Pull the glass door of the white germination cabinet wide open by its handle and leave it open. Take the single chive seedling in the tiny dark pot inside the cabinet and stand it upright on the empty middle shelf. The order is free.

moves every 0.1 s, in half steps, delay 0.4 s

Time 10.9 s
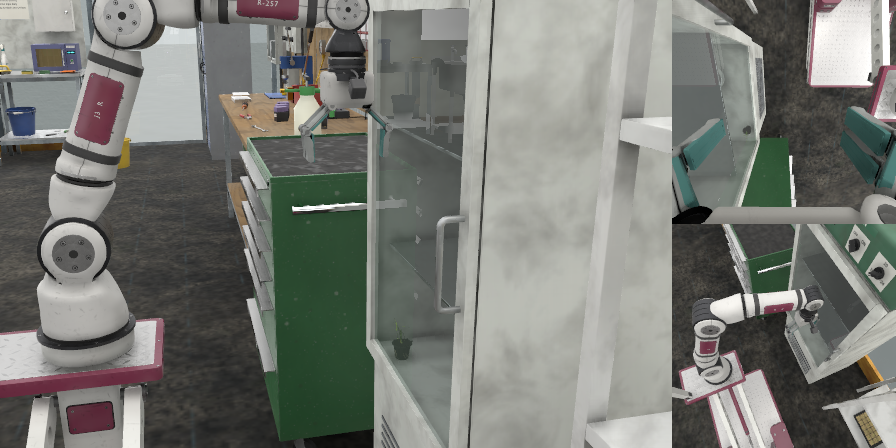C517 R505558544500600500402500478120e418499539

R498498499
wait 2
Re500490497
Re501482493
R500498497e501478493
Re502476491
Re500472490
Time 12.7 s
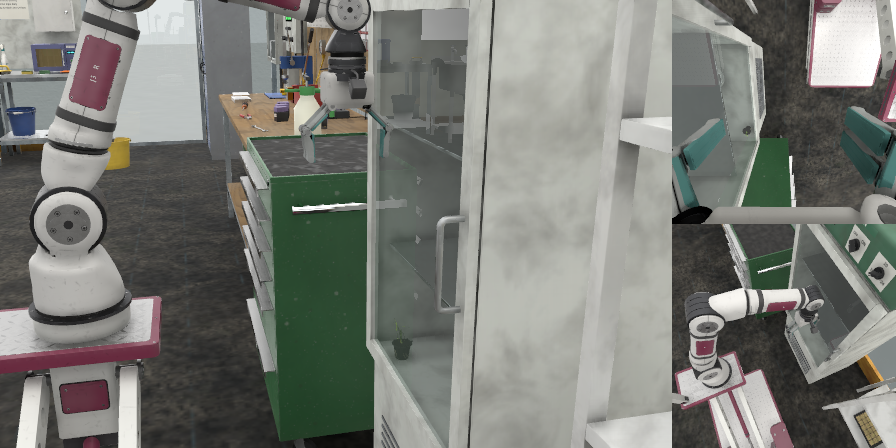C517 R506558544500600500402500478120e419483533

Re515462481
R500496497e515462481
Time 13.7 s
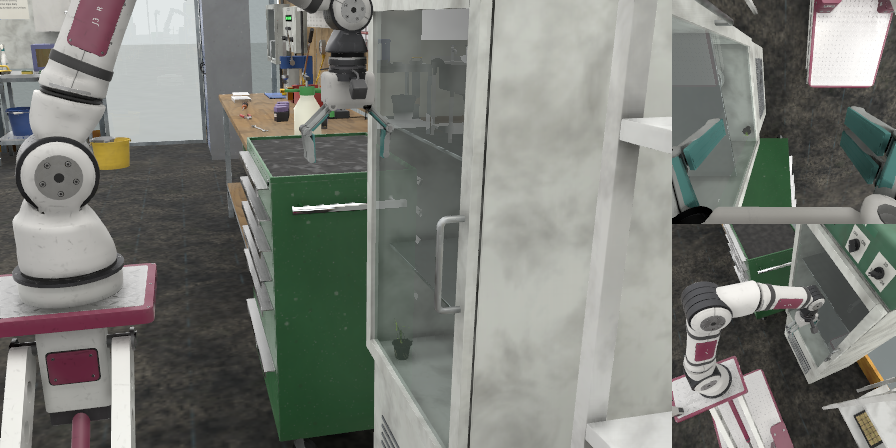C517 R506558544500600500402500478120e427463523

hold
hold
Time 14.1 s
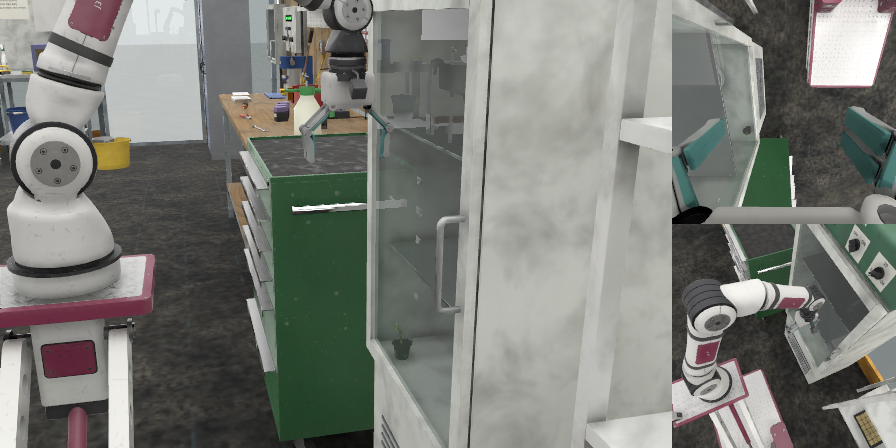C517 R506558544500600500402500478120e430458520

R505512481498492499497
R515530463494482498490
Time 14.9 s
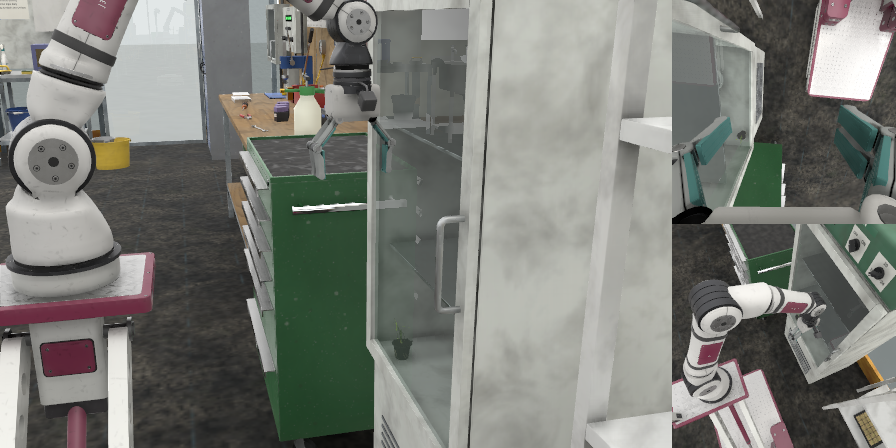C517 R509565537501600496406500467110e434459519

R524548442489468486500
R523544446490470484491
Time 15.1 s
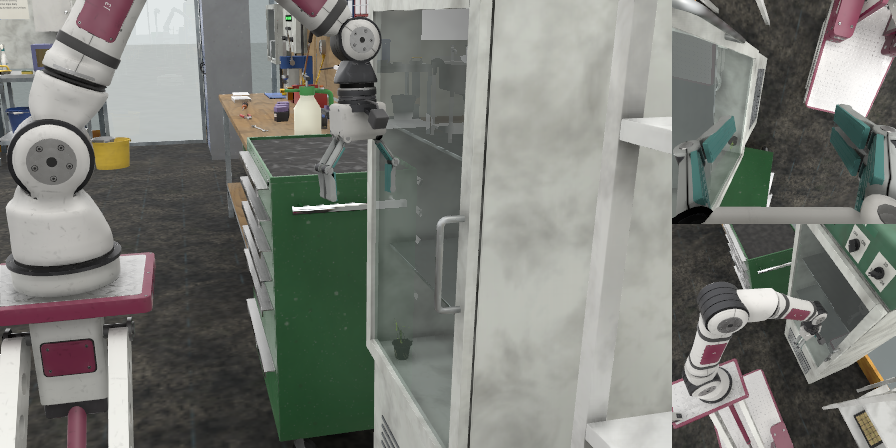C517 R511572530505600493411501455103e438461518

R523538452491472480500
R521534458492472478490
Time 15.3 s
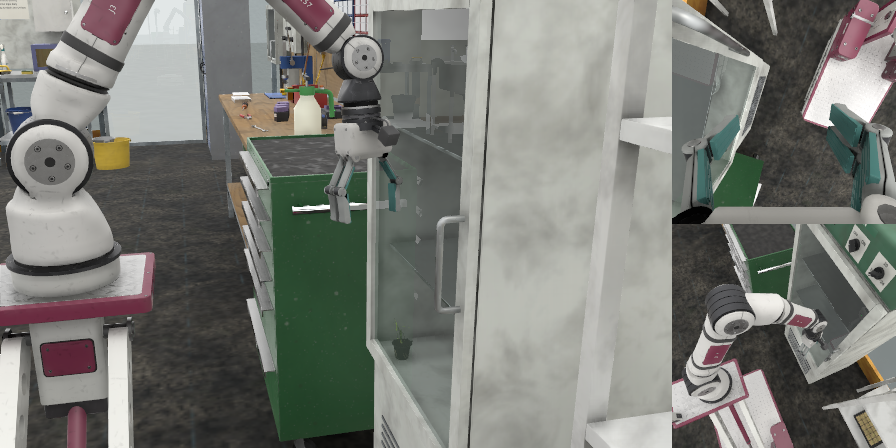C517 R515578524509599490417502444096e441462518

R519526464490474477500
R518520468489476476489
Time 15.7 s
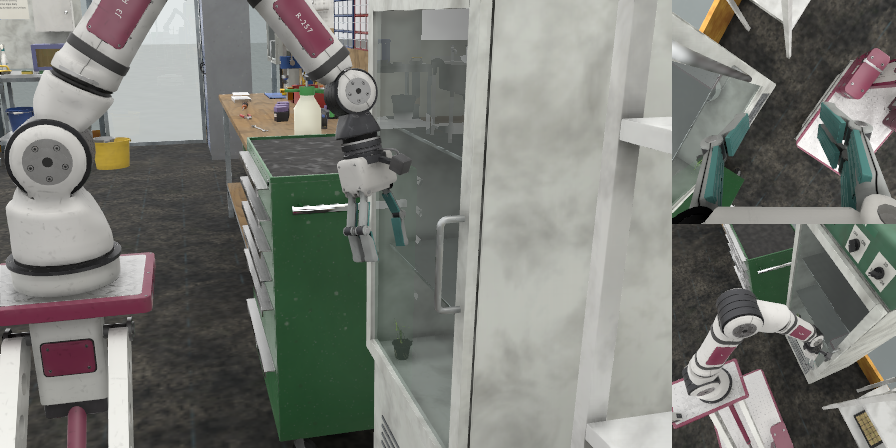C517 R520589512524596486433506426078e446465516

R513500497488482470500
R512492507487486469491
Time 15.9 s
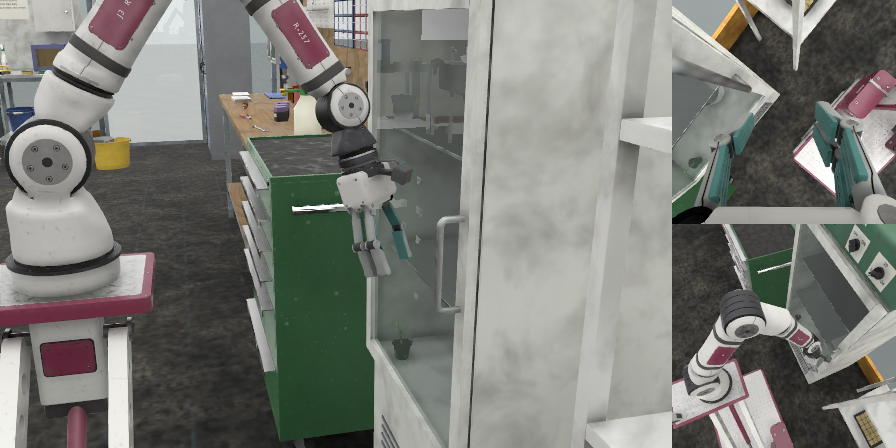C517 R522592508533593486441509420067e447466517

R510484513484488469500
R508480519484490469500
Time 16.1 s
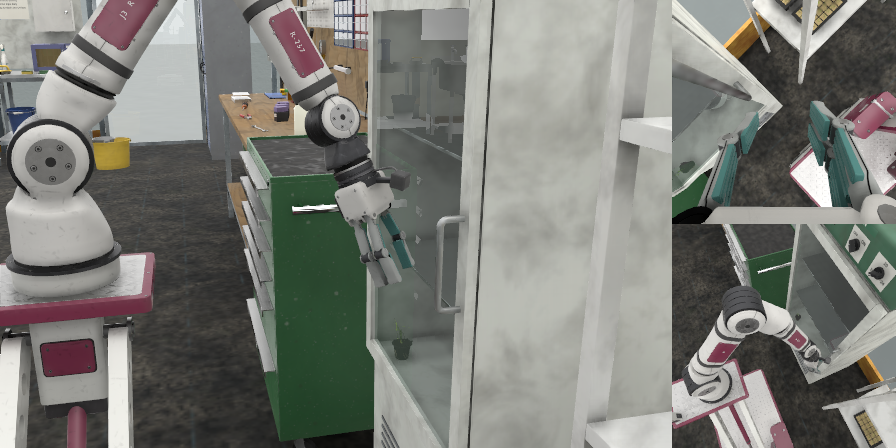C517 R524594506543589486450511414057e448467521

R508478525482492468500
R509476528481494469500
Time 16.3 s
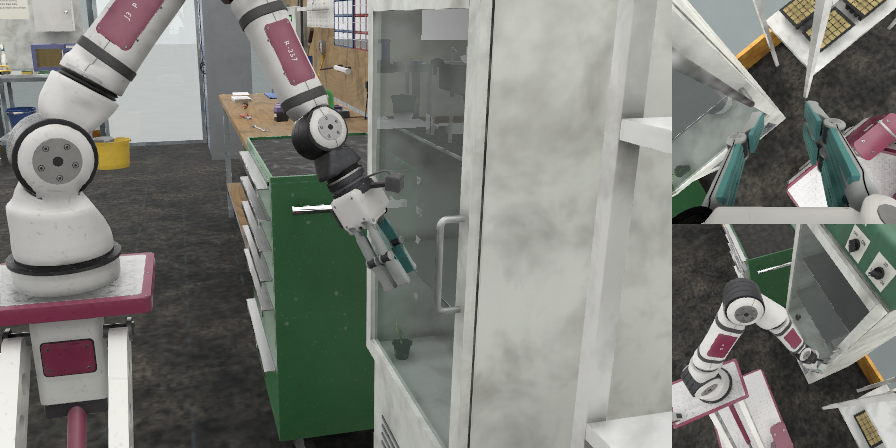C517 R526595505553584486458512410045e448470531

R506476531480494471500e464570605
R505476532480496471500
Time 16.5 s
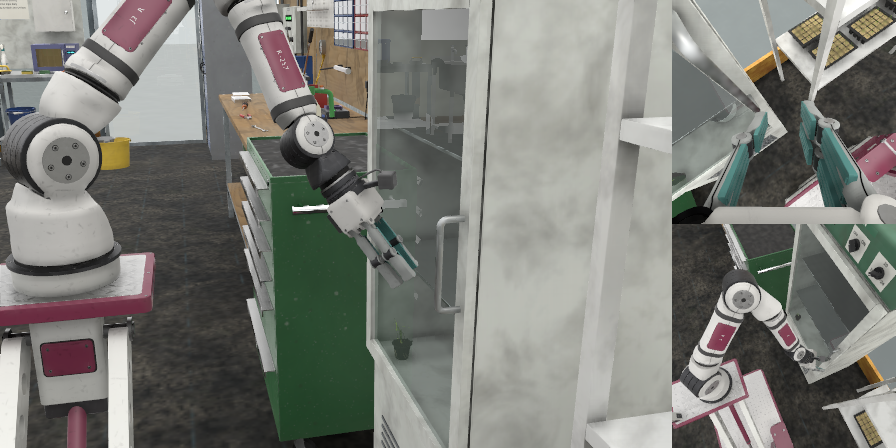C517 R527593507563576485464512408037e447475544

R505480529482498475500
R503484525487500482500
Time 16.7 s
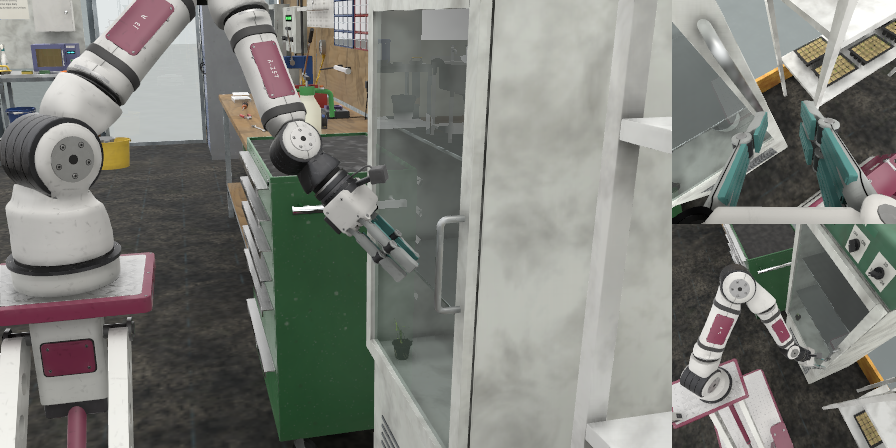C517 R528591509572567483468510406037e444481556

R501490511493500489500
hold
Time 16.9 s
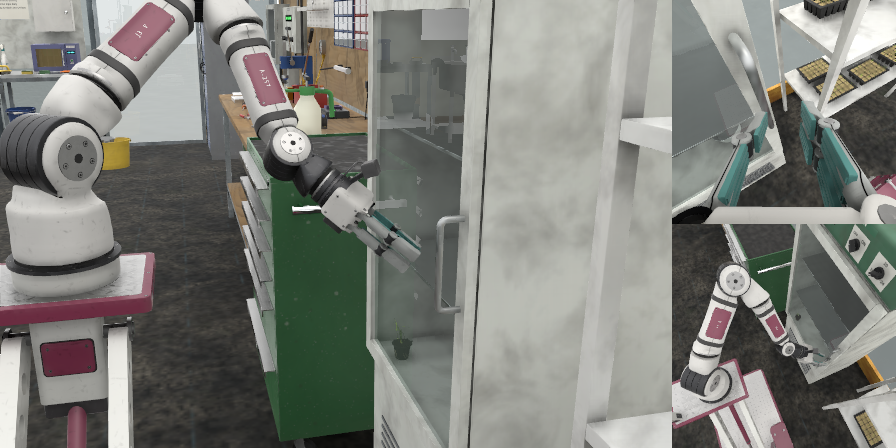C517 R529589513579558481472506404037e440487567

hold
hold
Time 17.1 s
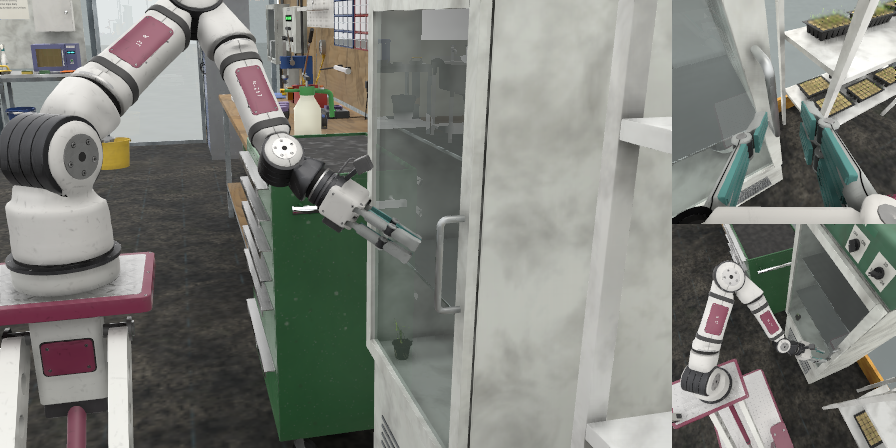C517 R529586517585548478474502404037e435495576

hold
R498498499
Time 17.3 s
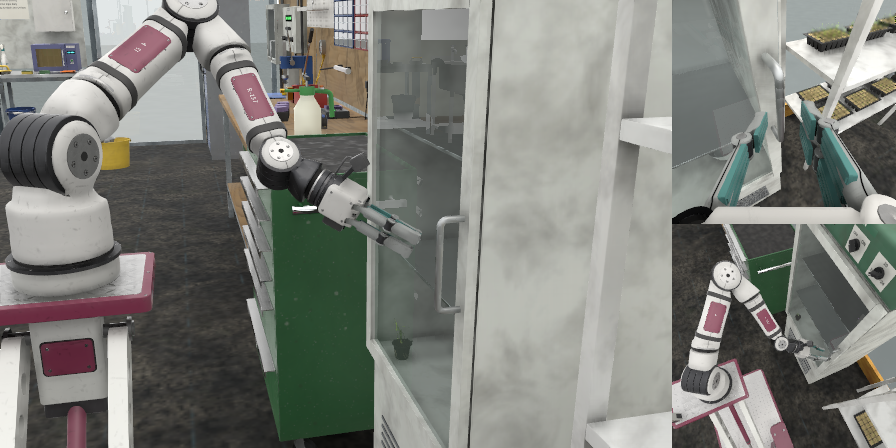C517 R529585518587544477474500403037e433500580

R498496499
hold
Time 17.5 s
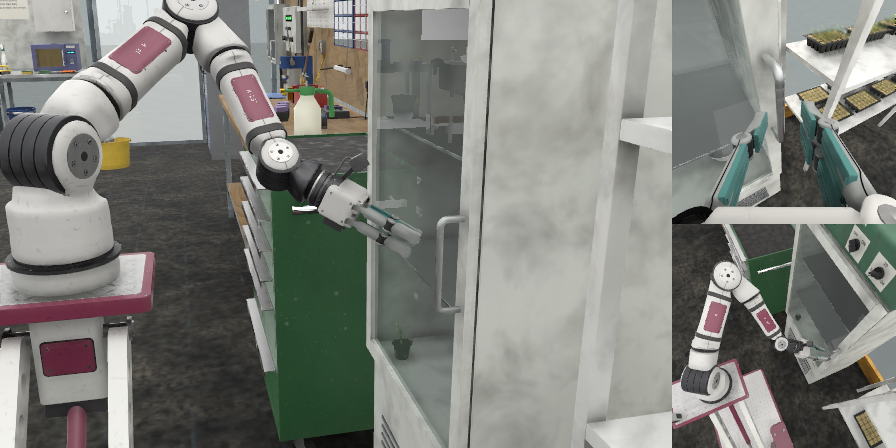C517 R530585518587544477474500403037e433500580

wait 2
R518508497
R539518493497502500500e534524496
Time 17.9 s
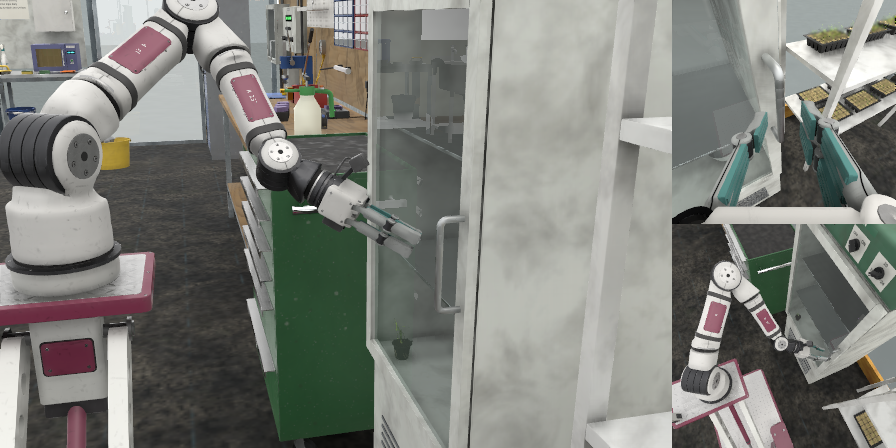C517 R529585518587544477474500403037e433500581

R546522491e541530494
R544520490
R539518490
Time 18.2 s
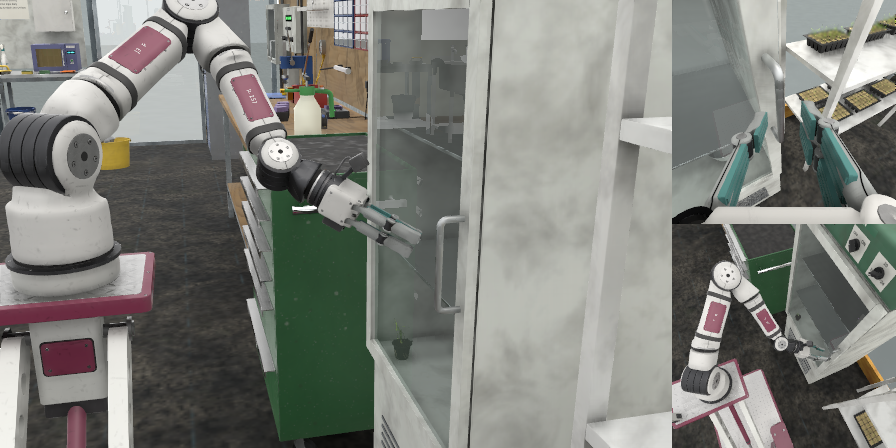C517 R529585518587544477474500403037e433500580

R529512490
R514504496
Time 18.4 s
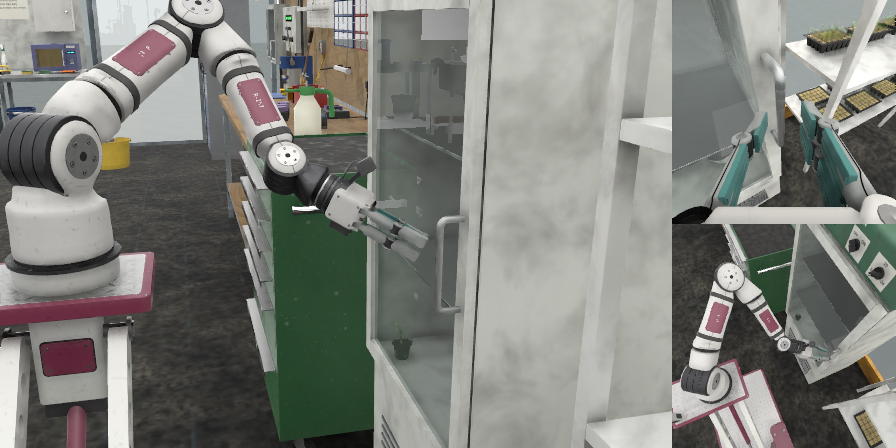C517 R534587518587543476473500404037e436502580

R504498498
hold
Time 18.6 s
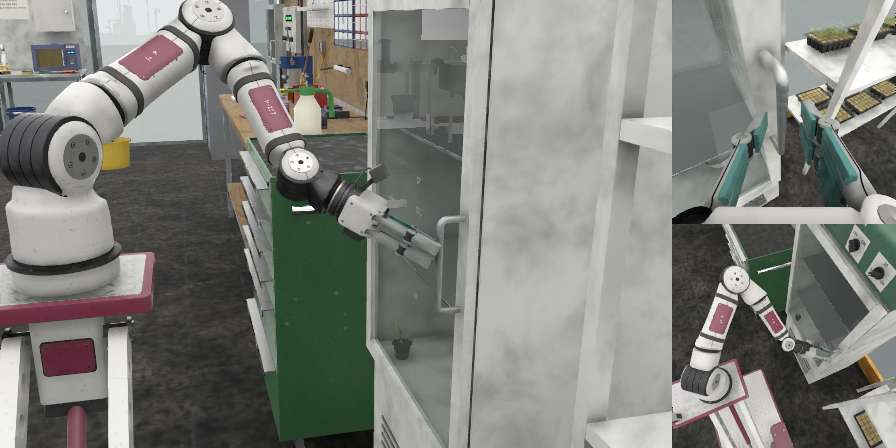C517 R539590517587543475473499404037e441506580

R498498499500500500463
hold
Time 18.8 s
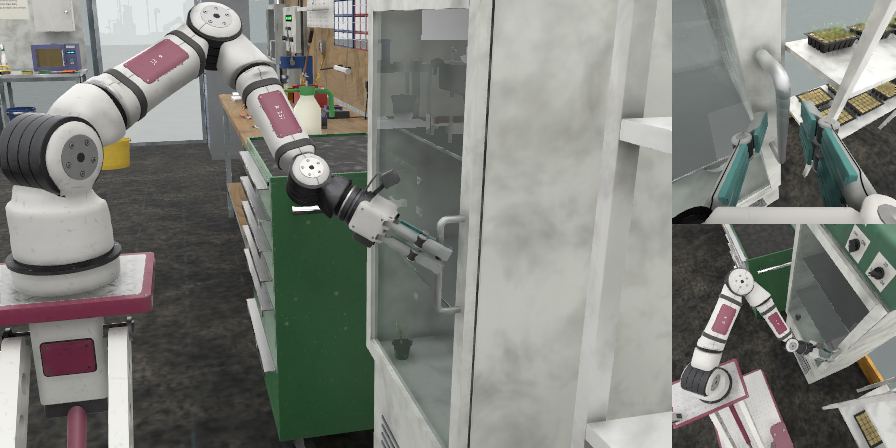C517 R542592516587543475473499404037e444508579

hold
hold
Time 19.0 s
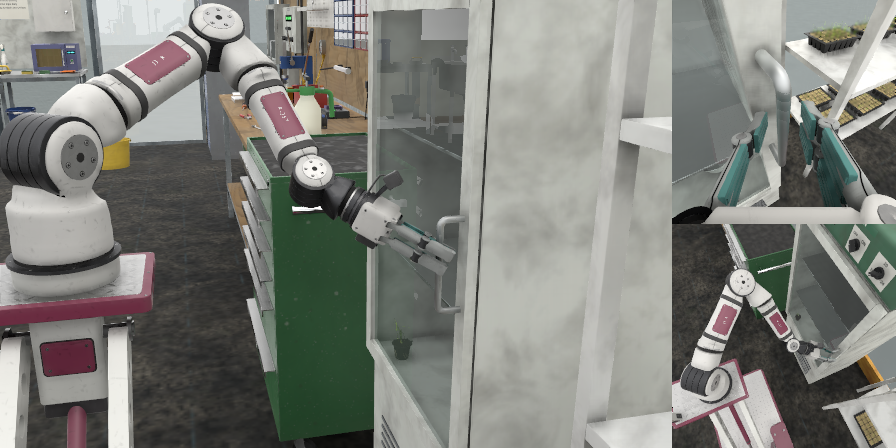C517 R543592516587543475473499404037e444508578

hold
hold
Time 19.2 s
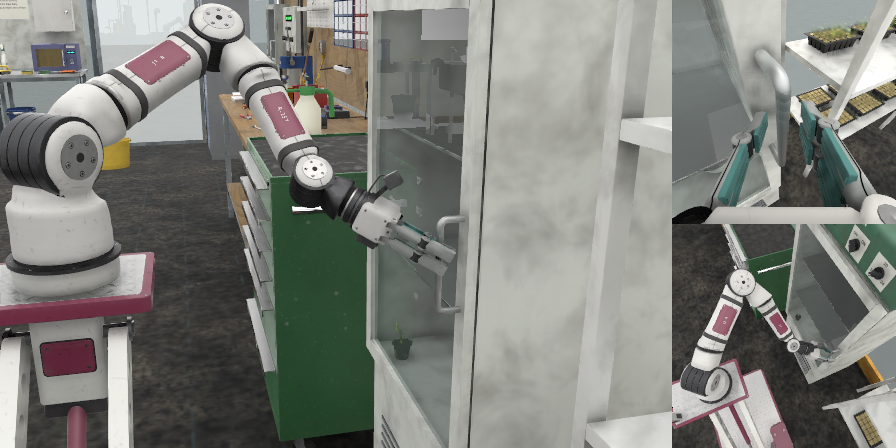C517 R543592516587543475473499404037e445508578

hold
hold
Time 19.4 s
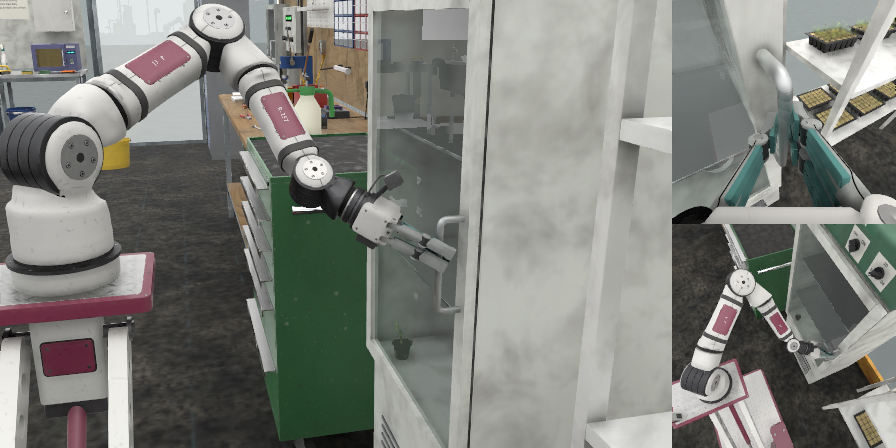C517 R543592516587544476473499404011e444508578

R487496494500504500500
R475496493500508500500
R463496491500514500500
R449496490500520500500
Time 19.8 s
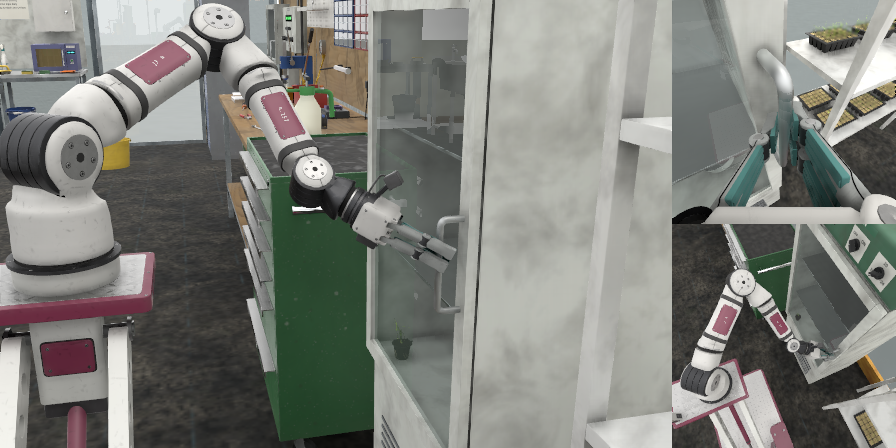C517 R543592516587544476473499404011e445508578

R428496491500526500500
R412496491500532500500
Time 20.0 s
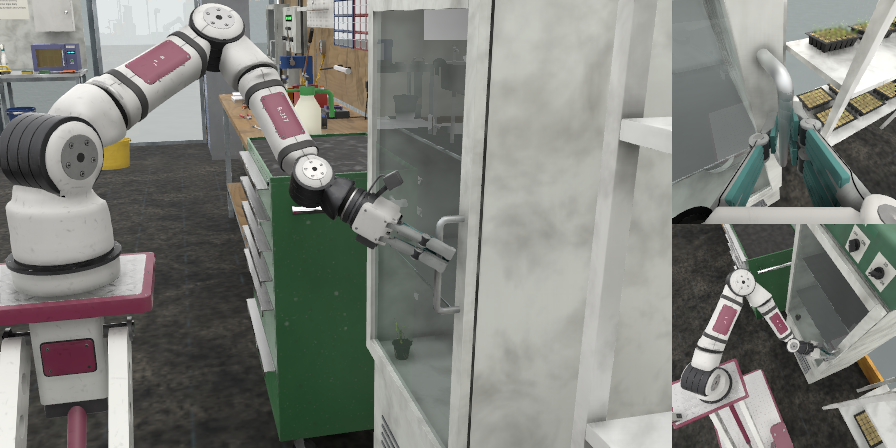C517 R543592516587544475473499404011e444508579

R400496494500534500500e399532552
R392496497500534500500e385540551
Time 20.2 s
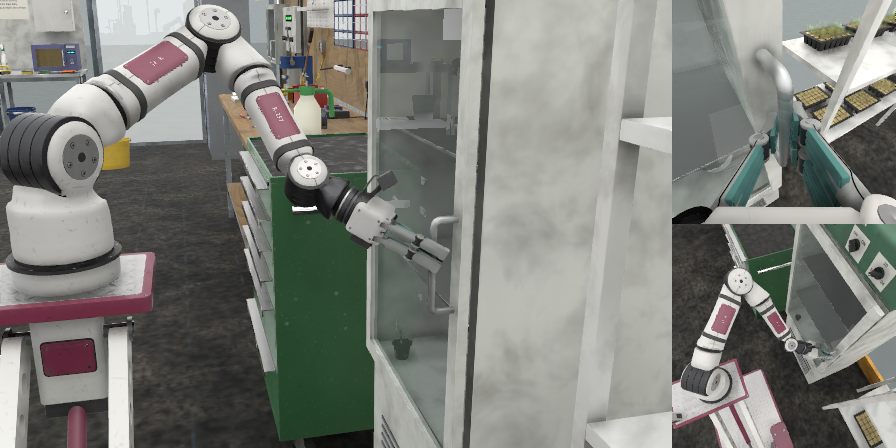C517 R540592515585543472469500405011e441509581

R391496502500532500500e374554548
R391496507500530500500e366564538
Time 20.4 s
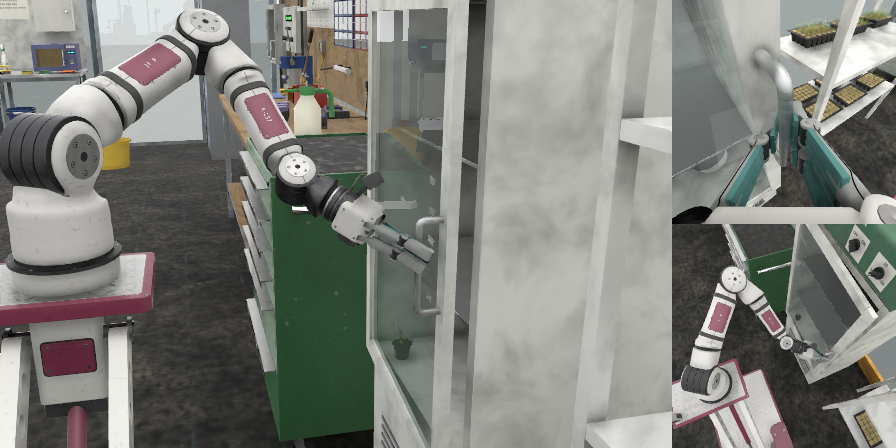C517 R532592515582543464460500408011e434511586

R393496511498528499500e362570528
R392496516498526499500e357574515
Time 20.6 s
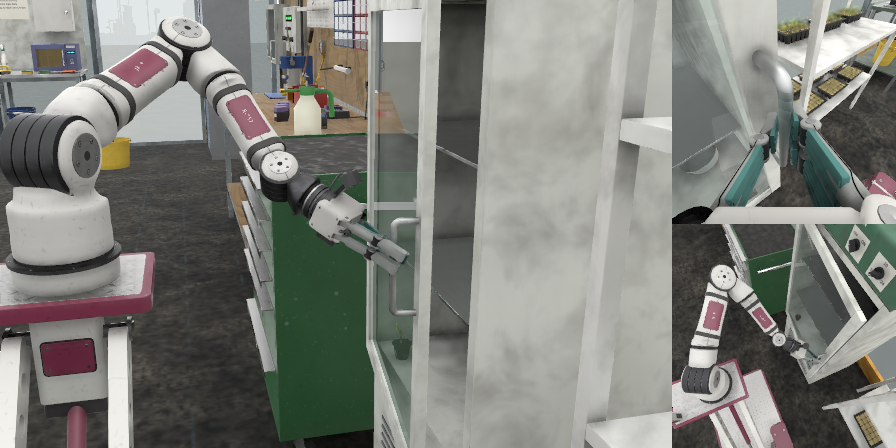C517 R521592514577543454449500414011e423514591

R393496521500522500500e354574500
R395496525500520500500e356568484
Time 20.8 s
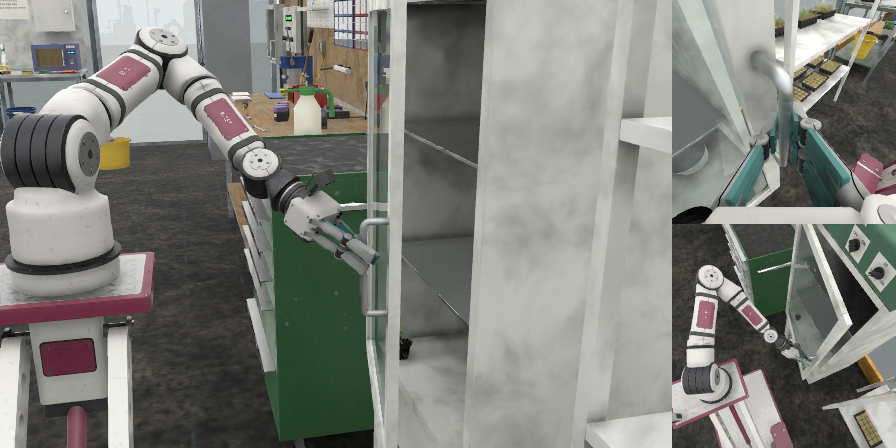C517 R509592514571544445439500421011e410520597

R396496530498516499500
R396496534498512499500
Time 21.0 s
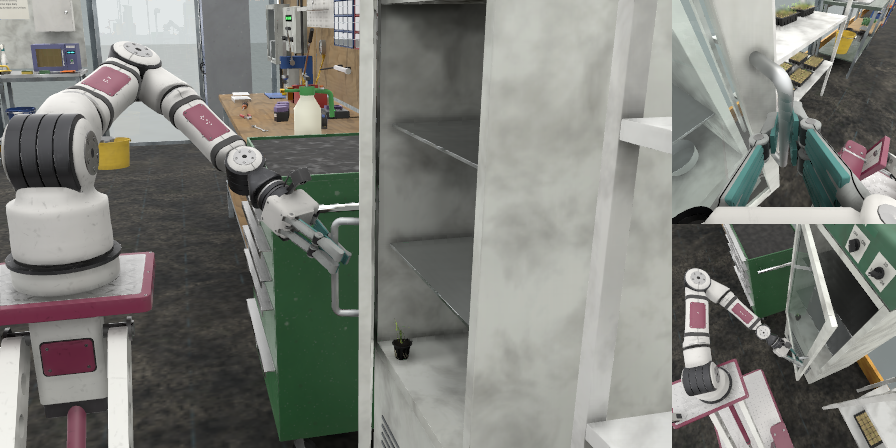C517 R498592515565544438431500428011e395526600

R403496537500510500500
R402496542500508500500e381522440
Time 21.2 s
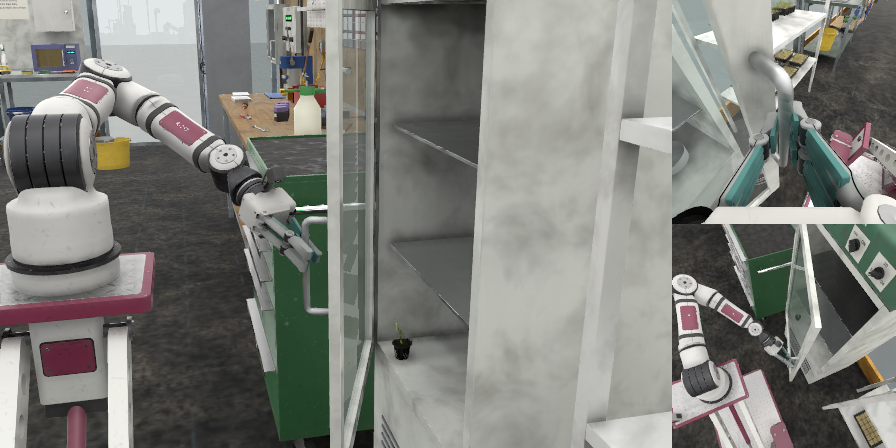C517 R486592517559544432425500434011e379534600

R403496547500504500500e383520431
R406496553500502500500e395510426
